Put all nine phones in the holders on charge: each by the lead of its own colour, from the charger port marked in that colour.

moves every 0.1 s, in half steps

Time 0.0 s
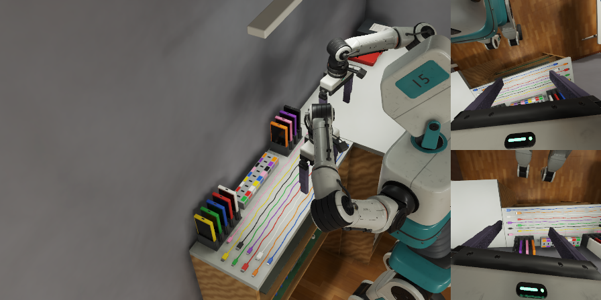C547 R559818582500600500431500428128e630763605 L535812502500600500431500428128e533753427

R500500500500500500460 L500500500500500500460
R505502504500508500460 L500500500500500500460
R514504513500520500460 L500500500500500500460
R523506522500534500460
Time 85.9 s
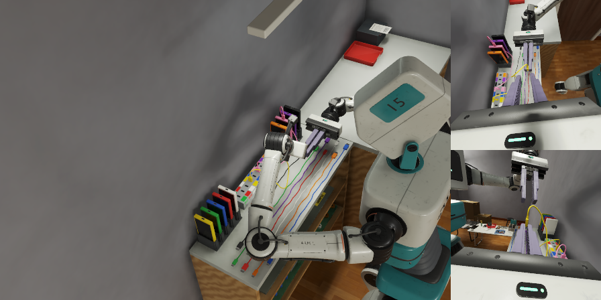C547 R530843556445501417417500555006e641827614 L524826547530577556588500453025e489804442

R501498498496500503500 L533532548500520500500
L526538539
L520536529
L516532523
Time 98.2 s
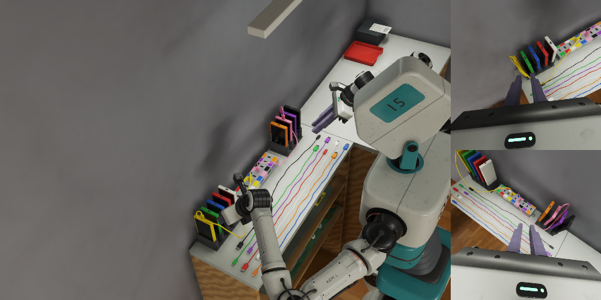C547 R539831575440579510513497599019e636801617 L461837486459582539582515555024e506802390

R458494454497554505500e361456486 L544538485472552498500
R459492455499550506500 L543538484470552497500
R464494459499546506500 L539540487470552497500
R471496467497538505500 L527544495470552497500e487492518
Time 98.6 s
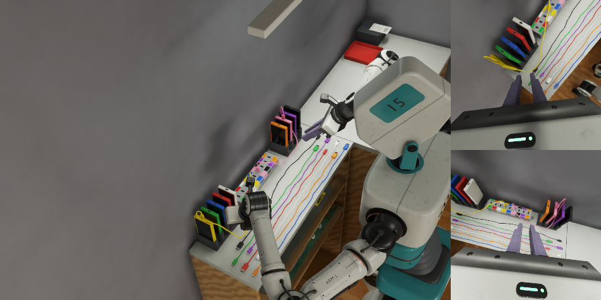C547 R531830565444577531547499588019e606792611 L469846483474591533596522516024e506803390

R480498477498526504500e438470467 L510548502472550498500e478492529
R490498489499514502500e470476479 L494548508472550498500
Re491488491 L485554513472552498500
R500502500 L482556516471552500500
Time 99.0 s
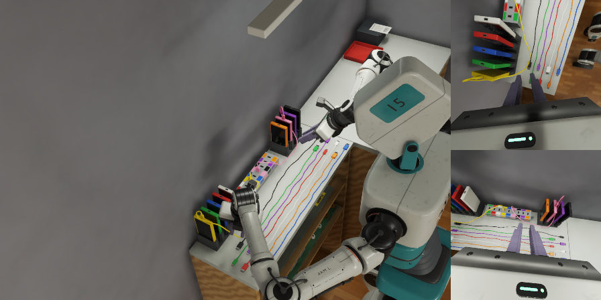C547 R529830563446576536555500583019e598788606 L468857485486597521594519474024e500802398

L480554515471552500500
L483558512474548499500
L484562510478540499500
L490562507485528500500
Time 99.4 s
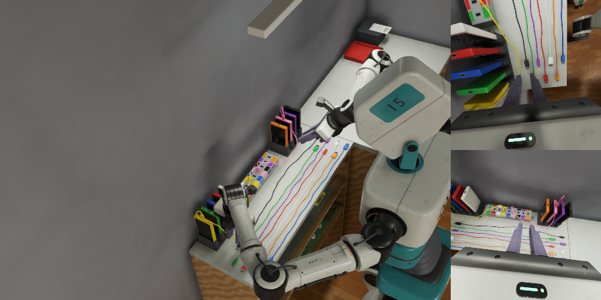C547 R529830563446576535555500584019e598788607 L465869488491599508582511444024e494804411

L496556503
L499540502499502502500
L498518499
hold
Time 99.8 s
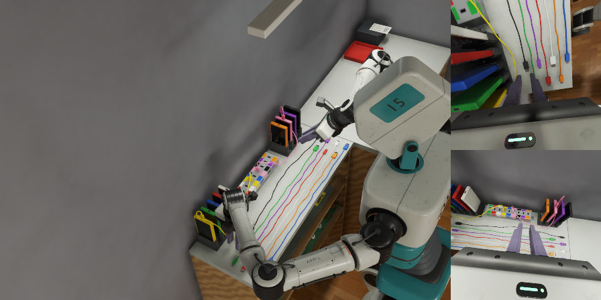C547 R529830563446577535555500584019e598788607 L464877488491599505579510439024e493807413

L500498500
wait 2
L500502500
L505518504499492497500
L511536510498486495500
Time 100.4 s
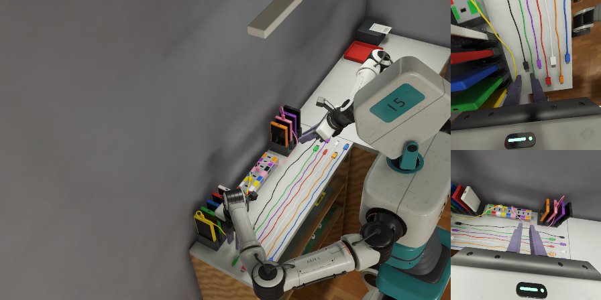C547 R529830563446576535555500584019e598788607 L464878488492600505580509441024e493807414

L508540511500488496500
L506534507499492497500
L503530504
L502526501
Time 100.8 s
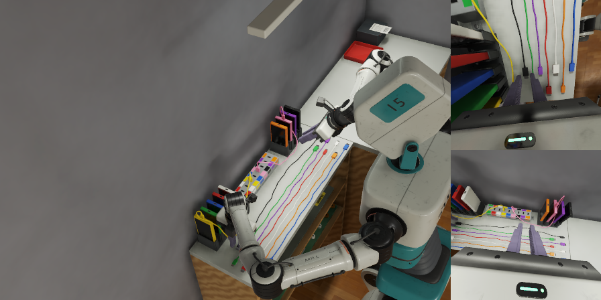C547 R529830563446577535555500584019e598788607 L466885490494600503584507446024e492810417

L502516501
hold
L500508500500500500476
hold
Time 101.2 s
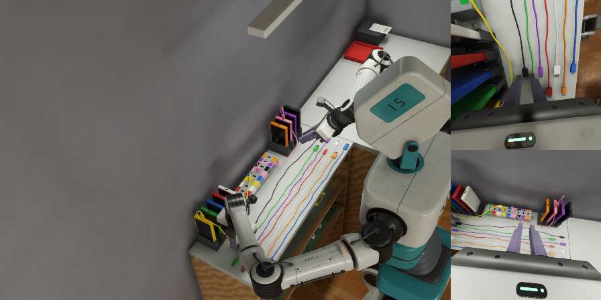C547 R529830563446576535555500584019e598788607 L466887490494600503584507446024e492811417

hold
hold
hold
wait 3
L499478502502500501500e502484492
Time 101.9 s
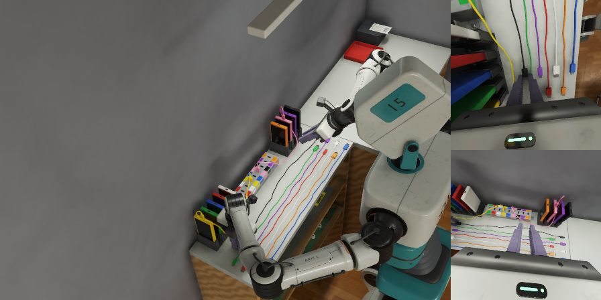C547 R529830563446576535555500584019e598788607 L466887490494600503584506446015e492811417

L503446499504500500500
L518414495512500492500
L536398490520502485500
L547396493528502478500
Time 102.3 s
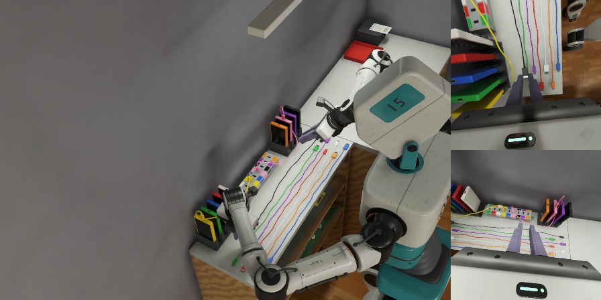C547 R529830563446577535555500584019e598788607 L471868489501599515584507447016e494805410

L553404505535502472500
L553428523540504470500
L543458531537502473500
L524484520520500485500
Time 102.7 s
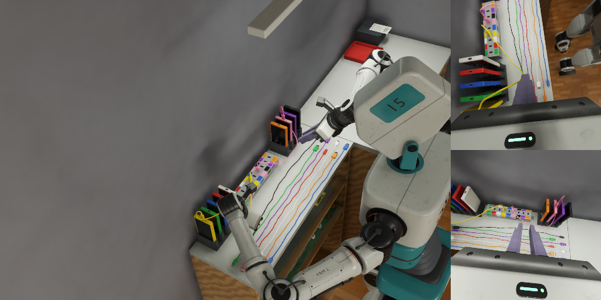C547 R529830563446577535555500584019e598788607 L480856492518591538585505447000e499806399

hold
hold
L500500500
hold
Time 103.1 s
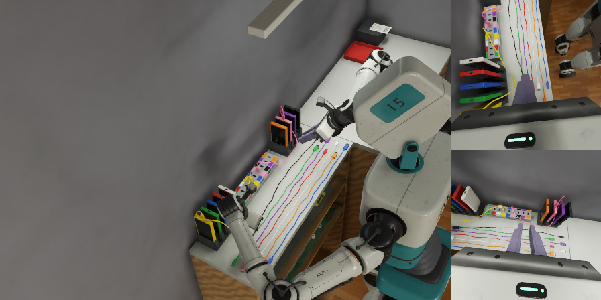C547 R529830563446577535555500584019e598788607 L481855493520589540585505447000e499806399

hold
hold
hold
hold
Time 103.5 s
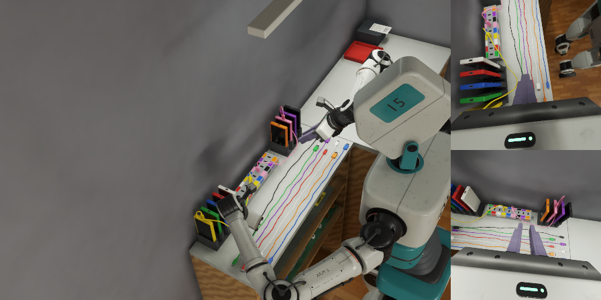C547 R529830563446577535555500584019e598788607 L481855493520589540585505447000e499806399

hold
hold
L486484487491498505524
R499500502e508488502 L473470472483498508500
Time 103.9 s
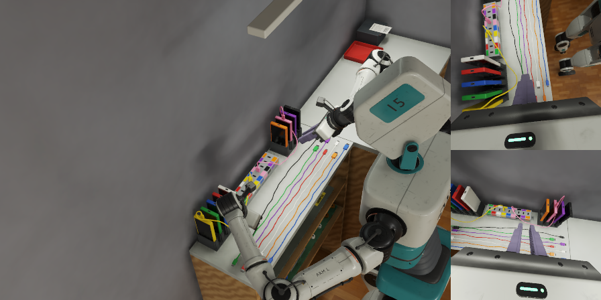C547 R529830563446577535555500584019e598788607 L479853491518591536585504448000e499805399

L462476467473496512500
L461498466465496514500
L467542480463496518500
L478584494464494516500
